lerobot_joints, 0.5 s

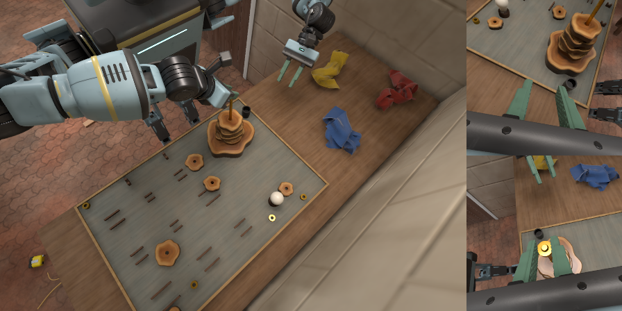R joints 143 27 -109 112 -43 35 -26, 390 56 294, 0 71 -71, 100 1 1, 20. L joints 140 82 -119 117 -52 58 -50, 416 290 203, 19 -68 -70, -96 -27 0, 36. Torso joints 475. Base. Camera 706 -228 794, -29 29 -91, 64 76 4
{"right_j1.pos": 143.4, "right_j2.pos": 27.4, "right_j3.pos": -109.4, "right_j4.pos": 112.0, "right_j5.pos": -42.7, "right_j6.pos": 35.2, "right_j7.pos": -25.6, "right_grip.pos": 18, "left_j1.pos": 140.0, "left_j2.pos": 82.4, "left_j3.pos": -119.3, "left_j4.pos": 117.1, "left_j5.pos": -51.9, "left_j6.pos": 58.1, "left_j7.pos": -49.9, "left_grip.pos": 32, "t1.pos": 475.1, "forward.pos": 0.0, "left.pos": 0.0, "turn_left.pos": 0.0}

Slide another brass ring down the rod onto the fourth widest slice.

{"right_j1.pos": 140.7, "right_j2.pos": 26.4, "right_j3.pos": -114.2, "right_j4.pos": 115.0, "right_j5.pos": -47.2, "right_j6.pos": 28.3, "right_j7.pos": -25.4, "right_grip.pos": 0, "left_j1.pos": 140.2, "left_j2.pos": 82.5, "left_j3.pos": -119.1, "left_j4.pos": 117.2, "left_j5.pos": -51.9, "left_j6.pos": 58.3, "left_j7.pos": -49.8, "left_grip.pos": 32, "t1.pos": 474.0, "forward.pos": 0.1, "left.pos": 0.0, "turn_left.pos": 0.0}
